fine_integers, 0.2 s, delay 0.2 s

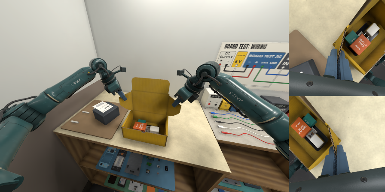R 539 -48 185, 25 37 -90, 82 -57 0, 3. L 542 227 183, 25 -38 -89, -84 -55 0, 3. Base. Camera 117 19 470, 84 18 -51, 21 -98 0
53885,-4839,18534,-25363,-13348,-5904,283,54239,22747,18331,25109,-13611,6009,284,0,0,0

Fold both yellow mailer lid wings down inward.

52741,-3699,18512,-28355,-8665,-5921,461,53084,21659,18310,28105,-8950,6089,461,-15,-2,1
